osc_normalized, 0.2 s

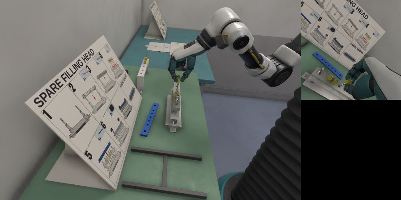R 499 -330 156, 1 -3 -100, 87 -50 2, 6, tips 16 36 124, 23 58 125, 6 55 126, -10 42 56, -22 42 51. Base. Camera 834 154 470, -34 -73 -59, -92 38 6

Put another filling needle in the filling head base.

[0.000, 0.001, -0.068, -0.001, 0.004, 0.000, 1.00, 0.000, 0.000, 0.000, 0.000, 0.000, 0.000, 0.000, 0.000, 0.000, 0.000, 0.000, 0.000, 0.000, 0.000, 0.000, 0.000, 0.000, 0.000]
